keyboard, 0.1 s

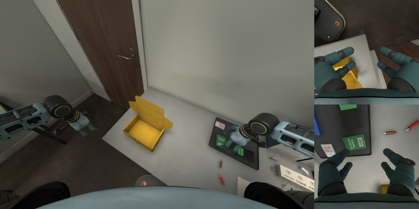R 379 569 190, -6 100 4, -57 0 -82, 74, tips 18 -45 131, 19 45 131, -19 45 131, -19 -45 132. L -364 528 248, 0 100 8, -71 -5 70, 49, tips 19 33 116, 19 -32 116, -19 -33 116, -19 33 116. Base. Head 0 52. Camera 1453, 0 79 62, 100 0 0

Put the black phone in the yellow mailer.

R> d25 f7 s5 q1 z3 L> x1
